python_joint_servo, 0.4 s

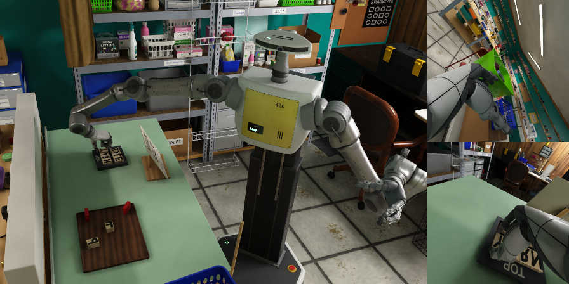R joints 12 82 -65 30 -68 91 -12, 163 -825 34, -15 -17 -97, -76 65 0, 25, tips 14 22 134, 16 78 135, 7 49 68, -11 47 60. L joints -3 36 49 127 -109 60 -88, 484 437 468, 74 -67 12, -67 -70 24, 104, tips 9 10 133, 25 -112 135, 6 -113 135, -11 -113 131. Torso joints 791. Base. Camera 1507 389 1199, -77 -35 -53, -44 90 6
right.servo_j([0.218, 1.427, -1.143, 0.530, -1.183, 1.580, -0.211])
right.gripper.move(0.025)
right.move_thumb(0.014, 0.022, 0.134)
right.move_index(0.016, 0.078, 0.135)
right.move_middle(0.007, 0.049, 0.068)
right.move_ring(-0.011, 0.047, 0.060)
left.servo_j([-0.061, 0.627, 0.863, 2.224, -1.902, 1.046, -1.539])
left.gripper.move(0.104)
left.move_thumb(0.009, 0.010, 0.133)
left.move_index(0.025, -0.112, 0.135)
left.move_middle(0.006, -0.113, 0.135)
left.move_ring(-0.011, -0.113, 0.131)
torso.move(0.791)
base.move(0.000, 0.000, 0.000)

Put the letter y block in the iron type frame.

right.servo_j([0.213, 1.450, -1.139, 0.559, -1.179, 1.584, -0.203])
right.gripper.move(0.030)
right.move_thumb(0.013, 0.018, 0.134)
right.move_index(0.016, 0.082, 0.135)
right.move_middle(0.007, 0.048, 0.068)
right.move_ring(-0.011, 0.046, 0.060)
left.servo_j([-0.061, 0.626, 0.864, 2.224, -1.901, 1.046, -1.540])
